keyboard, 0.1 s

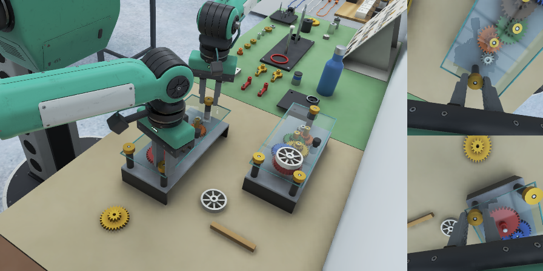R -37 497 476, 0 100 0, -71 0 70, 24. L 57 497 719, 0 100 1, -99 0 16, 24. Base. Camera 605, 6 65 75, 100 -9 0

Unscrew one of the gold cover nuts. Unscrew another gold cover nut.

R> q12 x24 L> q12 x24
